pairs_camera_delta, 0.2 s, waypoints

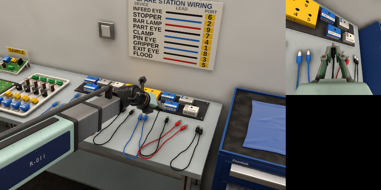R 73 52 1236, 54 23 81, 83 -30 -47, 13. Base. Camera 753, 1 -86 -52

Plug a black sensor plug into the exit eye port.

position x=+10 y=-19 z=+4 rotation rx=-24.2 ry=+0.9 rz=-13.9 grip=-13
